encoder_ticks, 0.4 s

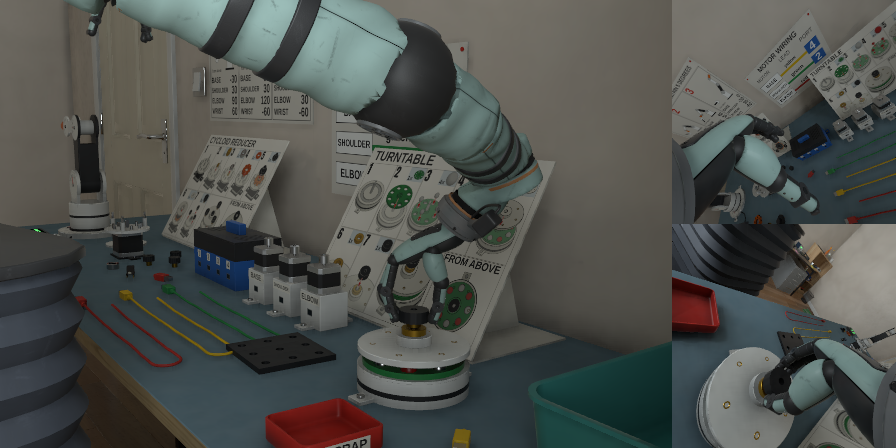R joints 57 42 -60 49 140 -94 -74, 510 -247 94, 0 -1 -100, -31 95 0, 31, tips 12 17 105, 20 61 106, 5 61 106. L joints 79 85 -50 113 110 -96 78, 479 293 454, -1 0 -100, -100 0 1, 81, tips 13 10 103, 18 -89 104, 3 -90 105. Torso joints 331. Base. Camera -202 -724 339, 75 64 -16, 64 -76 0
2693,2530,1369,2610,3640,983,1209,31,12,17,105,20,61,106,5,61,106,2949,3017,1478,3333,3300,956,2933,81,13,10,103,18,-89,104,3,-90,105,331,0,0,2048

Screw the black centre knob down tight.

2616,2708,1307,2947,3366,1511,1645,14,14,38,99,18,49,103,5,52,102,2950,3017,1478,3331,3301,955,2932,81,13,10,103,18,-89,104,3,-90,105,331,0,0,2048
